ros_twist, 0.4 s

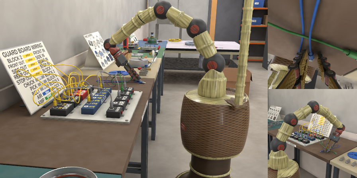R 418 -295 886, -57 32 -76, -17 -95 -27, 24. Base. Camera 851 1497 1322, -22 -94 -27, -97 23 1

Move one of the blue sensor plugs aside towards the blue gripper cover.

twist: {linear: {x: 0.001, y: 0.001, z: 0.000}, angular: {x: 0.00, y: 0.00, z: 0.00}}
gripper: {position: 0.000}
cmd_vel: {linear: {x: 0.000, y: 0.000}, angular: {z: 0.000}}
